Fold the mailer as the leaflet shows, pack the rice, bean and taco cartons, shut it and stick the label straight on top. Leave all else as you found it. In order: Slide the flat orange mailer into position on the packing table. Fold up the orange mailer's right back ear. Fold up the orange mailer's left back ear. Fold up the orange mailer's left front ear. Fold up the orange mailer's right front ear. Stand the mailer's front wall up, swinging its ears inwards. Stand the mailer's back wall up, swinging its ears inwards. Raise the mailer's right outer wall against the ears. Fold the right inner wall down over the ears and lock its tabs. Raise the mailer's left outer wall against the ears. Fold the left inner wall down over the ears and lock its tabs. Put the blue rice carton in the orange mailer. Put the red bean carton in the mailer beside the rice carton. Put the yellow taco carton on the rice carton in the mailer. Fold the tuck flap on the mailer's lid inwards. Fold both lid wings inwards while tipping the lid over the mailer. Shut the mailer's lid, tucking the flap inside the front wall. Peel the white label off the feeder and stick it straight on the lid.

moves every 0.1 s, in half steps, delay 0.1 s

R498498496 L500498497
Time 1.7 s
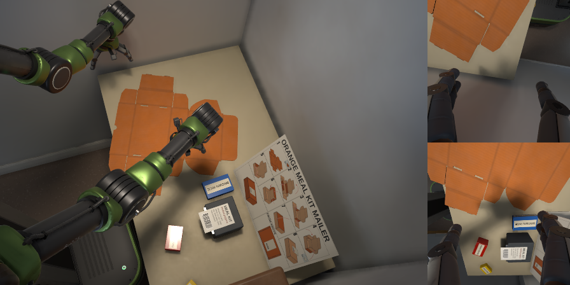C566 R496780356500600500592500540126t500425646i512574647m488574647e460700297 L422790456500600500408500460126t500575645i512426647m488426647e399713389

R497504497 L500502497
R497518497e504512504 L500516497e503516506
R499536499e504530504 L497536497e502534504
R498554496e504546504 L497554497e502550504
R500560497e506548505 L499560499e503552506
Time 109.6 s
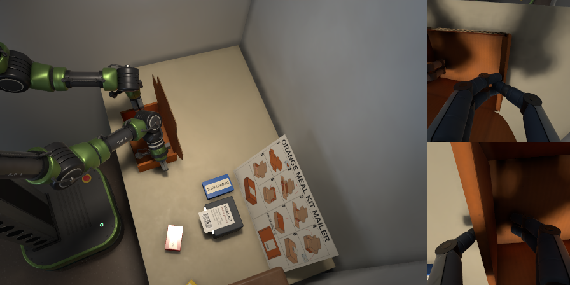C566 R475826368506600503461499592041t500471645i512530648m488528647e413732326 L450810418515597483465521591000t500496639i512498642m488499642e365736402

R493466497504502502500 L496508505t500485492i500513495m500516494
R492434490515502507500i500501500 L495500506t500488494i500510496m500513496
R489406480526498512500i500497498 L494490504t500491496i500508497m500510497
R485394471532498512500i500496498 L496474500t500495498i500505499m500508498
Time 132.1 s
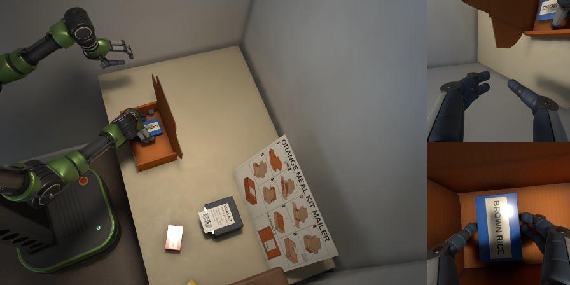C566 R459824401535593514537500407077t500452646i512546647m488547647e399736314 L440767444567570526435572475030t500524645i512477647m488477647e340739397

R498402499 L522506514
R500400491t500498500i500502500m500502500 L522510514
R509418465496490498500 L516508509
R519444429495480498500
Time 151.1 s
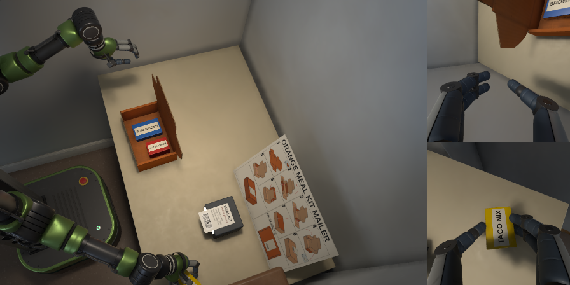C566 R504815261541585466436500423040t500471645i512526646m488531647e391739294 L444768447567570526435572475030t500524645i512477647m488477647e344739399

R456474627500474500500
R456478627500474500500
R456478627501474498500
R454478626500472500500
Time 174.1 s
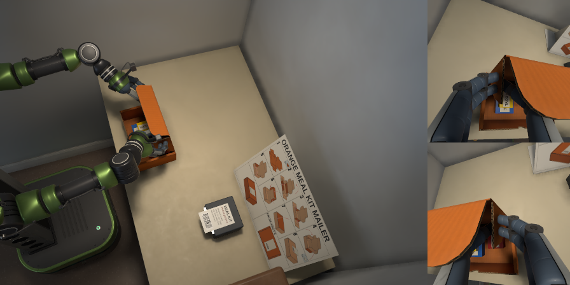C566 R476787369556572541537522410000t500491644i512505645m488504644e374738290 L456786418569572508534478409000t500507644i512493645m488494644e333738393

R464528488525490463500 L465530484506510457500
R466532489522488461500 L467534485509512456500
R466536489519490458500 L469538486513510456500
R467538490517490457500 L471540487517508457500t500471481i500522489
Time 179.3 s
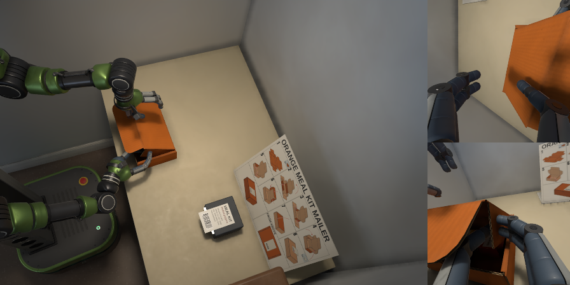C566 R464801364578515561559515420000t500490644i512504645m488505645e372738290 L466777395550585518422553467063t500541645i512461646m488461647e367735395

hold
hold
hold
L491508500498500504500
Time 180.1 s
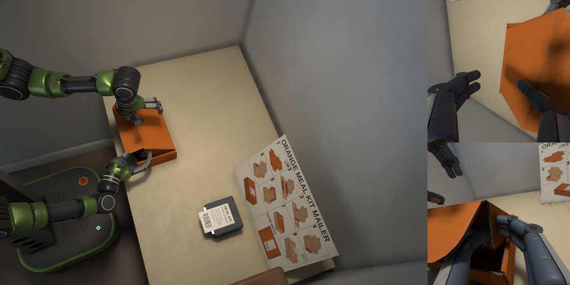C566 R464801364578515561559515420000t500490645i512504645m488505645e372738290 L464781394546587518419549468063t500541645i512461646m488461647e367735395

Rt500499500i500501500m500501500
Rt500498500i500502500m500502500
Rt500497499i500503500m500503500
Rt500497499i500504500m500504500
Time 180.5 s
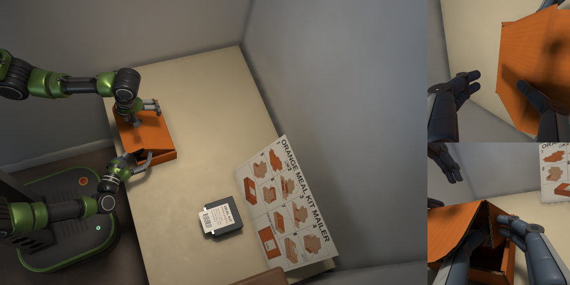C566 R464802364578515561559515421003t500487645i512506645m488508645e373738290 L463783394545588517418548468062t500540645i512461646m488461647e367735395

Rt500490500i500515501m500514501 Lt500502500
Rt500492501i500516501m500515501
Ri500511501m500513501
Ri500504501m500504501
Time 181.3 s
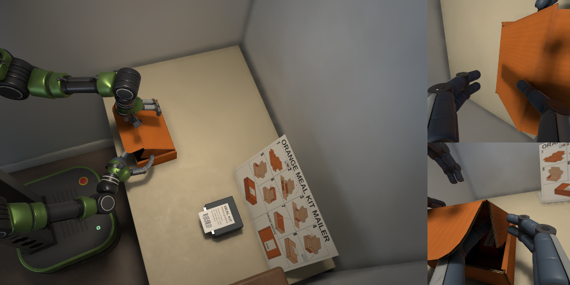C566 R461801363578515561559515421026t500478645i512521647m488522647e370737289 L463783394544588517418548468062t500540645i512461646m488461647e367735395

R471490447
R500494436 Lt500503500
R533496436
R565494448
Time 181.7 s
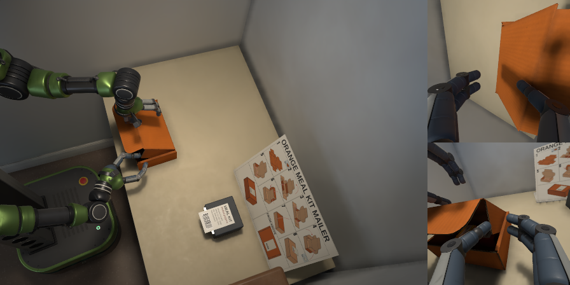C566 R460800354578515561559515421026t500478645i512521647m488521646e365736291 L463783394545588517418548468062t500540645i512461646m488461647e367735395

R581490466499502502500 L496504498
R570486485497504512500 L485518495499500502500t500504501
R547484497493506525500 L472538490498500504500
R527482503490510533500 L465554486498500505500
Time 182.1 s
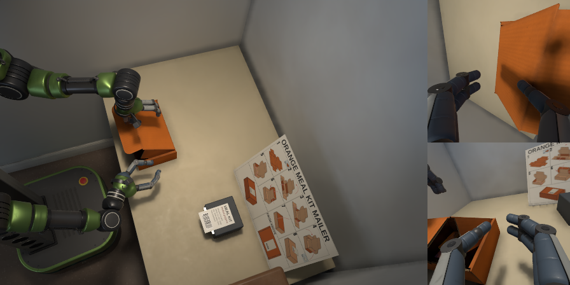C566 R472798349578520560557517420026t500478645i512521647m488521646e371738294 L461785393544588517418547467064t500542646i512461646m488461647e365735395

R519480506488510536500t500495500i500504500m500504500 L465560486498500505500t500502500
R519482506490512537500t500487500i500513500m500513500 L470564489498500505500
R522484510490510537500t500479500i500520500m500520500 L475562491498500505500
R522486510489510539500t500475500i500525500m500525500 L485546495
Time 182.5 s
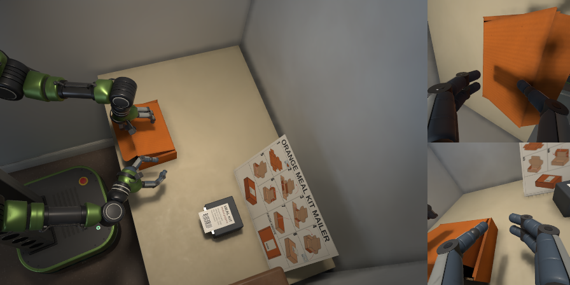C566 R476796350574540553548524415049t500466646i512532647m488532647e368737293 L456796391541590516416543467063t500541646i512461646m488461647e362736395

R523486512489510539500 L494518499
R521488512489510539500 L505476502501500498500
R518490514490510537500 L518440508502500495500
R517492516490510537500 L532416512504500491500t500501499
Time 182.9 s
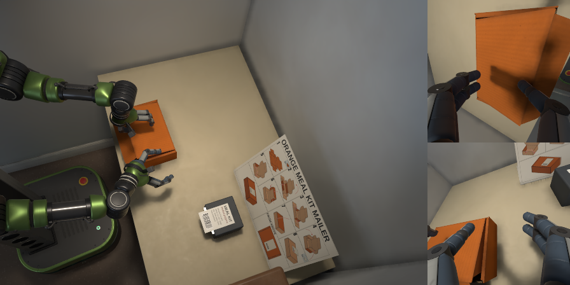C566 R480795352566560546537528411084t500449645i512550647m488550647e370737292 L457795391540590516416543467065t500543646i512461646m488461647e363736395

R518494519490512537500 L540412518505500489500
R517498521489512539500 L550416520505500489500t500499500
R518500523489510539500 L548424519506500487500t500498500
R515504526489510539500 L515434507507500485500
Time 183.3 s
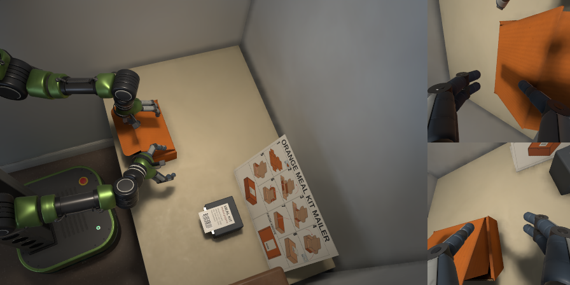C566 R483795355553576538525529407085t500448645i512550647m488550647e377738293 L465781395546587518419550468065t500542645i512461646m488461647e368735395

R514506528490510537500 L467444490507500484500
R511508529490510537500 L425460473506500481500
R510510531490510537500 L404470464507500479500
R509512535489510539500 L410482466506500481500
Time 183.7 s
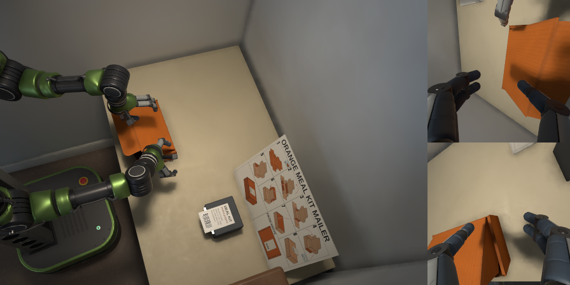C566 R485797360537588530513527405085t500448645i512550647m488550647e386739296 L457773392555581522425559470064t500541645i512461646m488461647e356737395

R510516537489510539500 L429488473507500485500
R513520539489510539500 L458494486
R512522541489508539500 L482496492502500496500
R512522541489510539500
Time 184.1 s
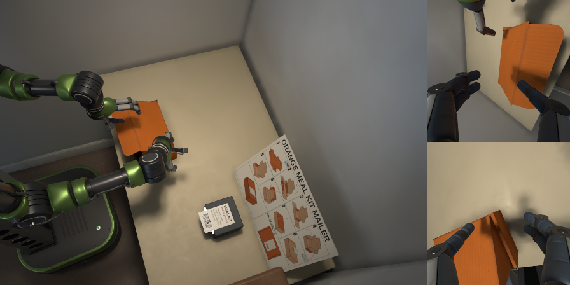C566 R487800366517596523501523403085t500448645i512550647m488550647e399737302 L448771388560576524429565472064t500541645i512461646m488461647e345739396

R510522542490510537500 L498498499
R508524541488510536500
R505526542488508536500
R503530537491508531500
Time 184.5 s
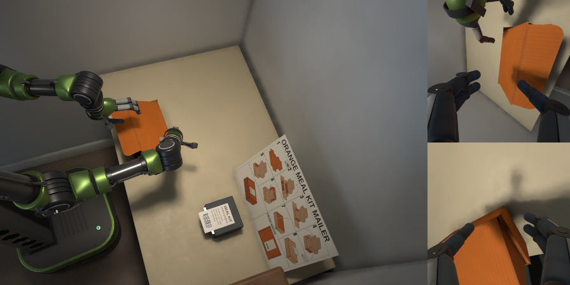C566 R488805374496599516492515402085t500448645i512550647m488550647e413734310 L448771388560576524429565472064t500541645i512461646m488461647e344739396

R503532528494506524500
R502524516496504514500
L498500499
hold
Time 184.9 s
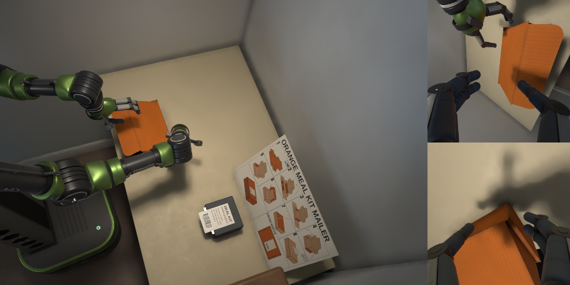C566 R488809377486598513487511401085t500448645i512550647m488550647e421730315 L448771388560576524429565472064t500541645i512461646m488461647e344739396

hold
hold
R491528496 L495518498498500505500
R483554494 L489538495494500513500
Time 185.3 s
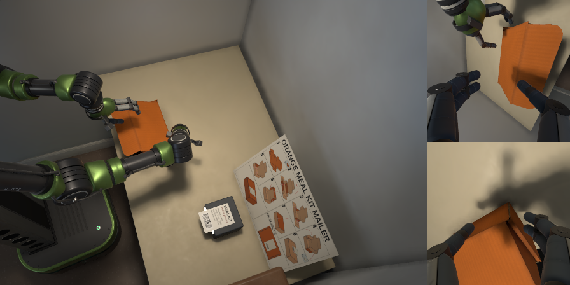C566 R488810377486598513487511401085t500448645i512550647m488550647e421730315 L448772388560577524429564472064t500541645i512461646m488461647e344739396

R477566492 L485554493492500518500
R479552493 L485558493494500519500
R485530493 L483558494494500519500
R491514496 L485558495494500519500
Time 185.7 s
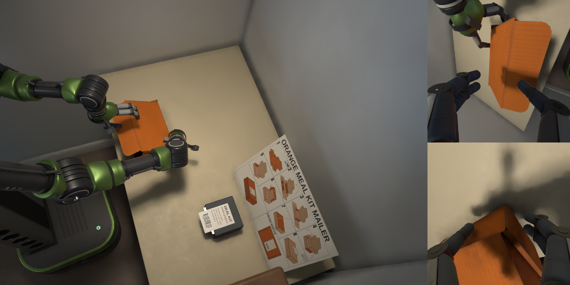C566 R485820376486598513487511401085t500448645i512550647m488550647e422729315 L445782387551583520422555470064t500541645i512461646m488461647e346739395

L492562499
L505562502497500507500
L524558511498500505500
L539548515497500507500
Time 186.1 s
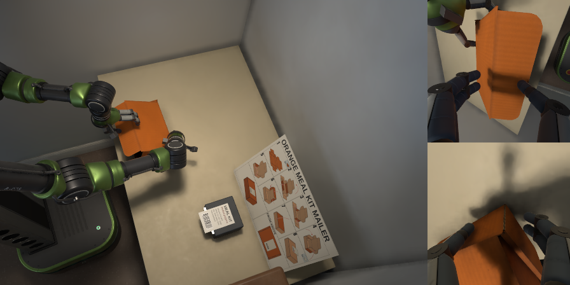C566 R485821376486598513487511401085t500448645i512550647m488550647e422729315 L446792387545587518419549468063t500541645i512461646m488461647e349738395

L541538516494500513500
R498498499 L534530513493500516500
L522526510493500515500t500498501
L515526507496500509500
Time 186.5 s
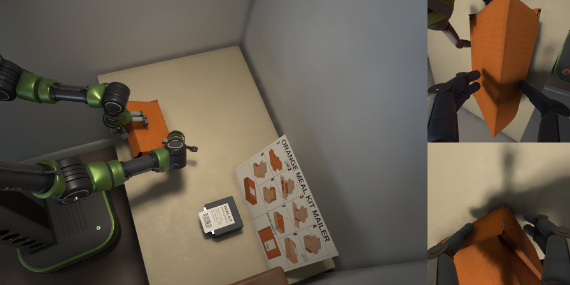C566 R485821376486598513487511401085t500448645i512550647m488550647e422729315 L452798389538591515415541467065t500543645i512461646m488461647e359737395

L507530503
L504530502499500502500t500497500
L502528501498500505500t500496500
L504522502494500513500
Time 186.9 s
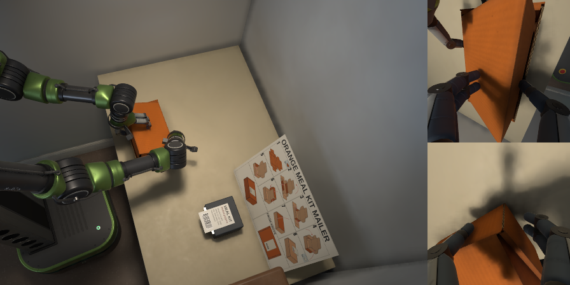C566 R485821376486598513487511401086t500448645i512550647m488550647e421729315 L452803390535593514414537466065t500542646i512461646m488461647e363736395

L505514502493500516500t500496500
L505510502492500518500
L504508502491500520500t500495500
L502508501493500521500t500497499m500501500
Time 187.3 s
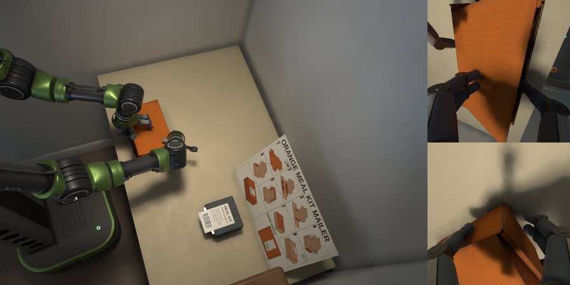C566 R485821376486598513487511401086t500448645i512550647m488550647e421729315 L453805390525596509410527465067t500543646i512460646m488459647e369734395

L500506500495500515500t500494499i500505500m500505500
Rt500501500
Lt500492499i500505500m500505500
L497504501498500504500t500491499i500506500m500506500
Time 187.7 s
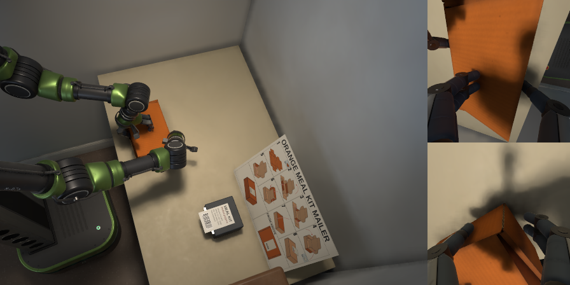C566 R485821376486598513487511401086t500448645i512550647m488550647e421729315 L453806390520598508409521464067t500544645i512460646m488460646e373733395

Lt500490499
R500496500 L496504500i500507500m500507500
R510480498 L485506495499500502500t500493500i500504500m500504500
R522460495 L472510490500500500500t500499500i500498500m500498500
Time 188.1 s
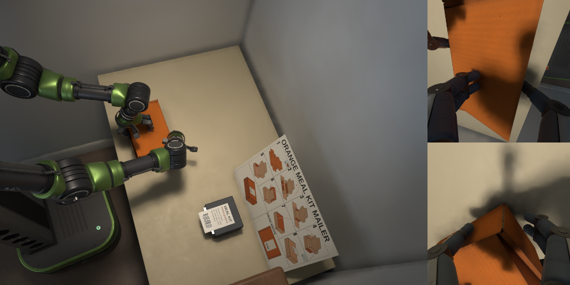C566 R485820376486598513487511401086t500448645i512550647m488550647e422729315 L453806390520598508409521464067t500543645i512460646m488460646e373733395

R526440490 L465518486503500493500t500503500i500495500m500495500
R522434486501498498500t500505500i500496500m500496500 L465526486506500487500t500504500i500496500
R516446470493488490500t500512500i500488500m500488500 L472534490507500485500m500498500
R512462455488478482500t500512500i500488500m500488500 L481538494m500501500
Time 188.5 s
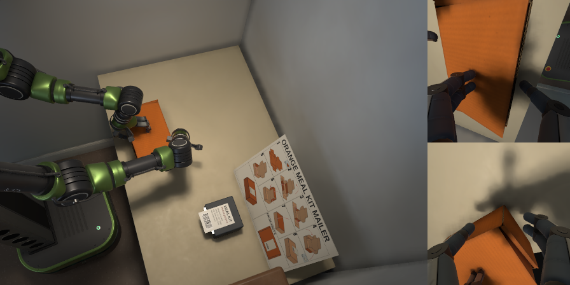C566 R489810373487598512489511401076t500453645i512546647m488546647e420730313 L449809388526596510411528464078t500546645i512452646m488451646e365735395

R512476444483472475500t500512500i500488500m500488500 L488530497i500503501m500503500
R512482440480468471500t500512500i500488500m500488500 L492514499500500500500m500504501
R514484440480468471500t500512500i500488500m500488500 L494490499500500500500i500504501m500505501
R512484440480468471500t500512500i500488500m500488500 L490470498i500505500
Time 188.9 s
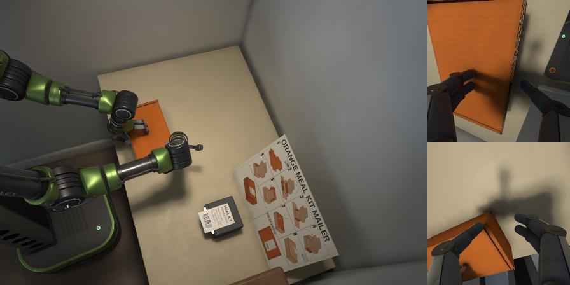C566 R492807363502600501508500400045t500469646i512531647m488531647e415733310 L448812388528596511411530465077t500546645i512452647m488453647e363736395

R511484441480468471500t500505499i500496499m500496499 L490456498m500504500
R509486441481468469500t500515495i500488497m500488497 L490452498500498500500t500496500i500503500m500503500
R509486441481468469500t500503499i500497499m500497499 L497462507497484501500t500488500i500510500m500511499
R509488441480468471500t500511497i500491498m500491498 L505478518495470502500t500488500i500512500m500512500
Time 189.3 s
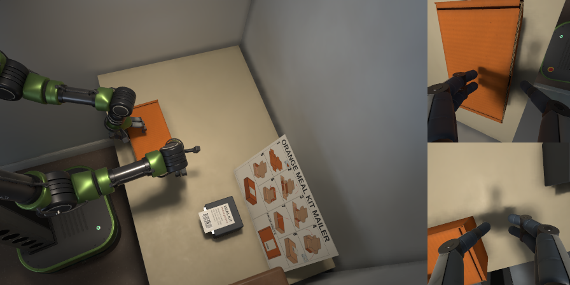C566 R495804353520598492525487404022t500481643i512521645m488521645e409735306 L446805388527596511412530463067t500542645i512458647m488459647e361736395

R508490442480468471500t500495502i500503501m500503501 L515488526492458503500t500488500i500512500m500512500
R509492445480468471500t500503500i500497500m500497500 L517492530491456505500t500489500i500512500m500511500
R508494444480468471500t500493503i500504502m500504502 L517492530491454505500t500492499i500506499m500506499
R507492446479468469500 L516492529492454503500t500498500i500503500m500503500
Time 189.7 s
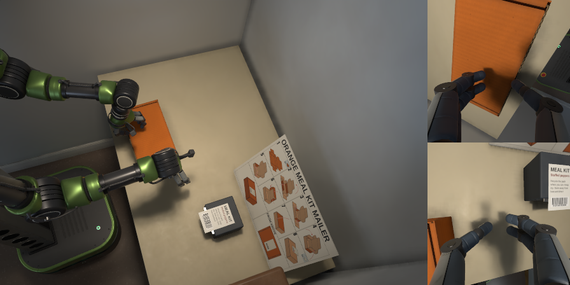C566 R497803343538591486539471413022t500481644i512520646m488520646e403737303 L449803392522597513424525441039t500528645i512472647m488472647e364736396

R507494446479468469500 L513492530492454503500t500494499i500505499m500505499
R506496448481468469500i500501500 L515492531492454503500t500484495i500512497m500512497
R506498448480470471500 L515492531490454502500t500497500i500502500m500502500
R505500450480470471500 L517492530490454502500t500505502i500498501m500497501
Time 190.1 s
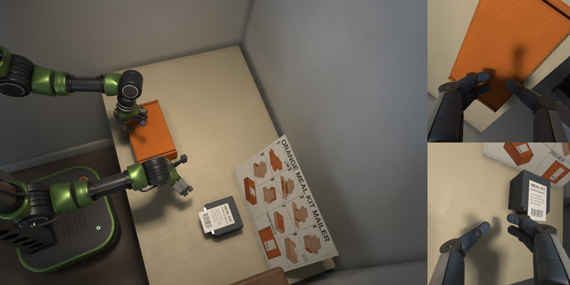C566 R499802334557581485548453425029t500476646i512522647m488523647e395738299 L452802397516598513442520421021t500518643i512479645m488480645e367735398

R504500451481468469500 L516494529492454503500
R504502451481468469500 L516492529492456503500
R503504453481468469500 L515492531492456503500
R503506455480468471500 L515492531492456503500
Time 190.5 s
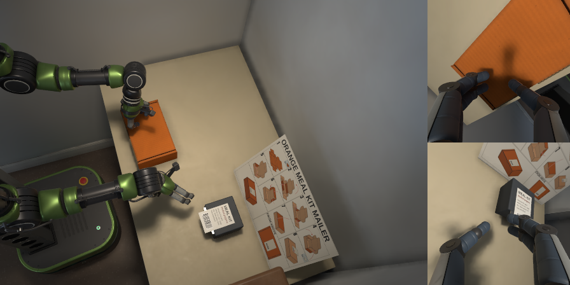C566 R501802326572568489551437441029t500476646i512522646m488523647e387739297 L455801402511599512465515408034t500526646i512475646m488475646e369734401

R503508455480468471500 L515492531492454503500
R502508457480468471500 L515492531492454503500
R502510457481470469500 L515492531492454503500
R501512459481470469500 L516492529490454502500
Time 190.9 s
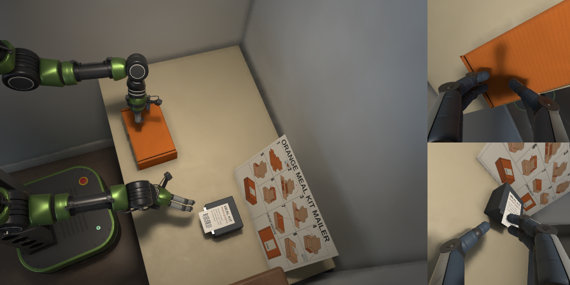C566 R501804318584554497548423459029t500476646i512522646m488523647e381739295 L457800408506599509491510401034t500526646i512475646m488475646e372733403

R501512459481468469500 L515494531492454503500
R501512459481468469500 L515494531492454503500
R500514461479468469500 L515492531492454503500
R502514461481468469500 L516492529492456503500
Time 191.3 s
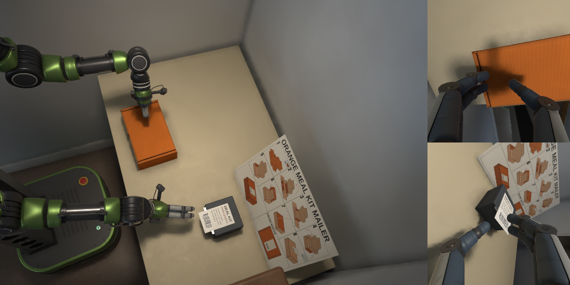C566 R502805312592538509539411476029t500476646i512522646m488523647e377738295 L460799413501600505518505402034t500526646i512475646m488475646e373732405

R499516462480468471500 L513492525493462501500
R501516463480468471500 L509494519495472502500
R501518463478470470500 L504496511497482501500
R503518464480470471500
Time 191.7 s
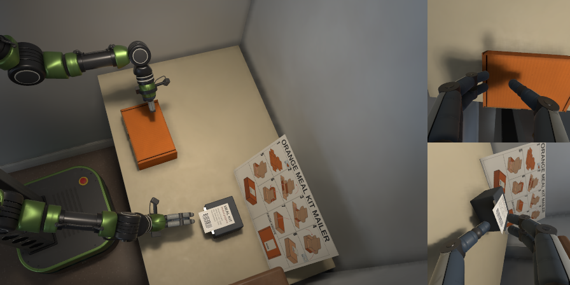C566 R503808306594524523526404493029t500476646i512522646m488523647e378738296 L462798416499600502536502407034t500526646i512475646m488475646e374732407

R510516472483474475500
R517512481487478481500
R515508491492488488500
R508502497496494494500
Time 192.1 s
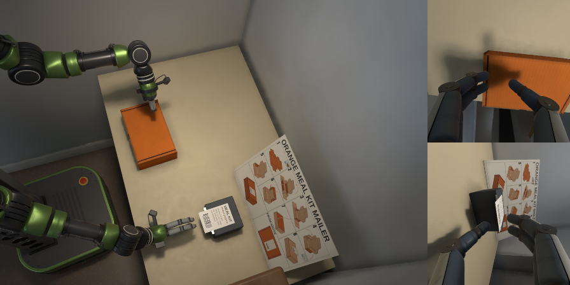C566 R505810302593515534514401504029t500476646i512522646m488523647e384739296 L462798416499600502537502407034t500526646i512475646m488475646e374732407

hold
hold
hold
R524502511 L503500493
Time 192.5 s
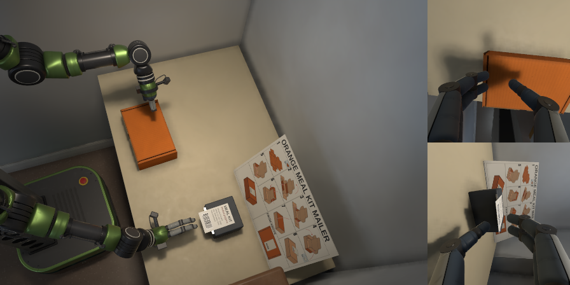C566 R506811302593514534513401505029t500476646i512522646m488523647e384739296 L462798416499600502537502407034t500526646i512475646m488475646e374732407

R548506519 L508500486
R559508524 L511500485
R550508520
R527504512
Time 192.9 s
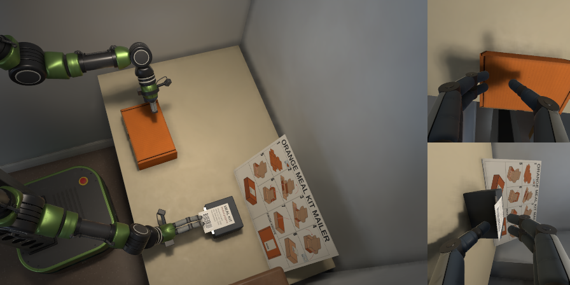C566 R514812305593514534513401505029t500476646i512522646m488523647e393738295 L464799415499600502537502407034t500526646i512475646m488475646e375731407

R511500505
L496496500
Rt500505500i500496500m500496500
Rt500506500i500495500m500495500
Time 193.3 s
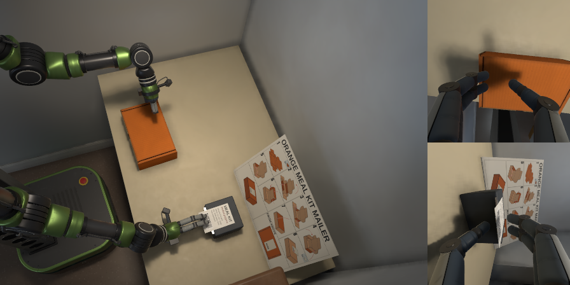C566 R516812306593514534513401505028t500477646i512522646m488522647e395738295 L464798414499600502537502407034t500526646i512475646m488475646e375731406

Rt500506500m500495500
Rt500506500i500495500m500495500
Rt500506500i500495500m500495500
Rt500506500i500495500m500495500
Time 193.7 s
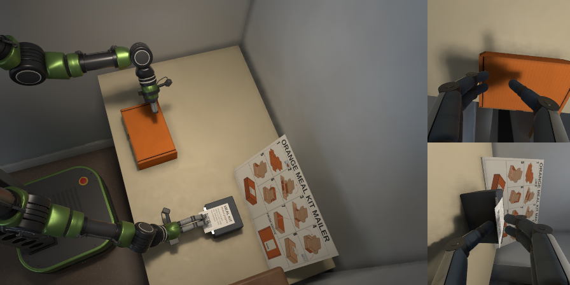C566 R516812306593514534513401505013t500485646i512516647m488516647e395738295 L464798414499600502537502407034t500526646i512475646m488475646e375731407

Rt500506500i500495500m500495500
Rt500506500i500495500m500495500
Rt500506500i500495500m500495500
Ri500495500m500495500
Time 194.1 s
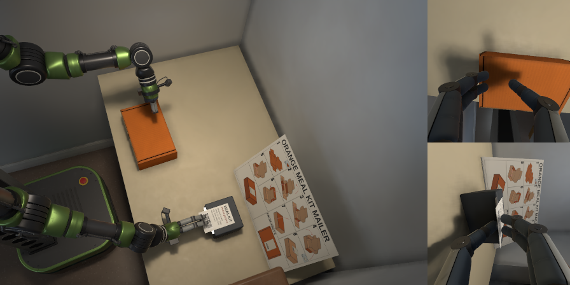C566 R516812306593514534513401505000t500492646i512510647m488510647e395738295 L464798414499600502537502407034t500526646i512475646m488475646e375731406

R498496499i500495500m500494500
R498488499t500507497i500496498m500495498
R500476500t500519489i500487493m500486493
R498470499t500529480i500479488m500478487
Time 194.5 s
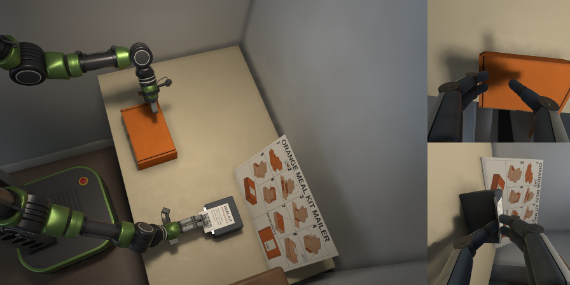C566 R516811306593514534513401505000t500494646i512508646m488508647e394738295 L464798415499600502537502407034t500526646i512475646m488475646e375731406

R496462500t500531478i500477487m500476486
R493440506t500527482i500478488m500478488
R487418514t500521488i500482491m500484492
R465424544t500519489i500483491
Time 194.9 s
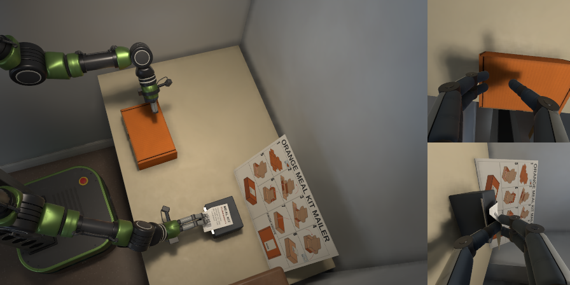C566 R515802307593514534513401505000t500497644i512507646m488506646e388739296 L464798414499600502537502407034t500526646i512475646m488475646e375731406

R440446574
R423472599t500522487i500480490m500482491
R417486607t500525484i500478488m500480489
R415492611501498498500t500527481i500476486m500478487
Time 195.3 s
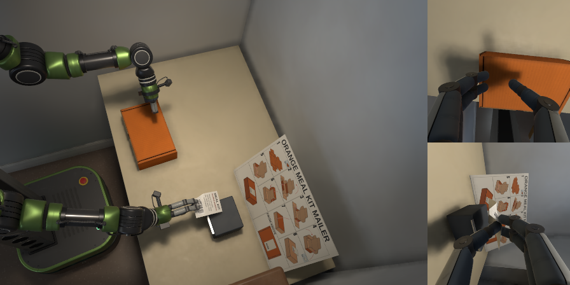C566 R504795321593515534514401505000t500497644i512507646m488506646e374738295 L464798415499600502537502407034t500526646i512475646m488475646e375731407

R413494610
R413494610501496498500t500526482m500478488
R414496613t500524483i500491496m500473485
R413496610i500486493m500468482
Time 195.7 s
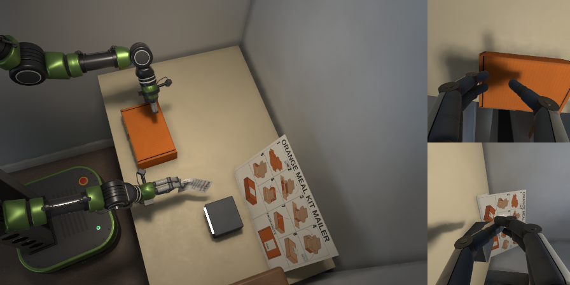C566 R490795340593515534514401505000t500500642i512502643m488502644e368737288 L464798414499600502537502407034t500526646i512475646m488475646e375731407

R415496611i500483491m500482489
R414496608500496500500
R414496608
R414496608
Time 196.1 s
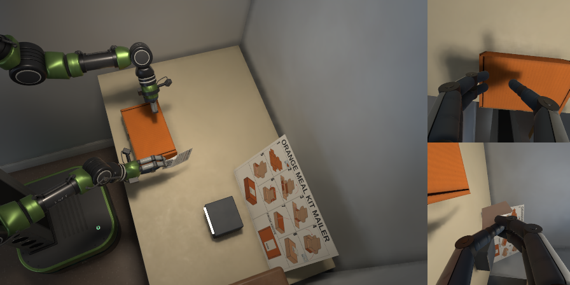C566 R476794358592514536513401505000t500501642i512502643m488501644e371737281 L464798415499600502537502407034t500526646i512475646m488475646e375731407

R414496608
R413496610
R417498607500498500500
R429506591
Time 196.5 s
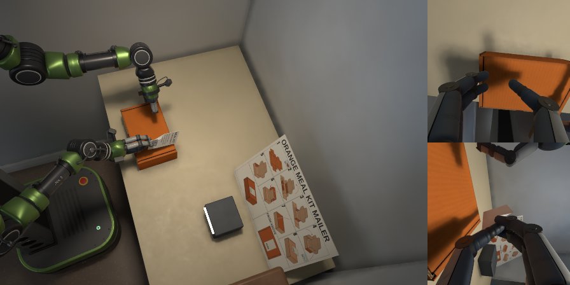C566 R461794377592514536513401505000t500501642i512502643m488501644e380738284 L464798415499600502537502407034t500526646i512475646m488475646e375731407

R446514568500498500500
R468512538
hold
R497502503
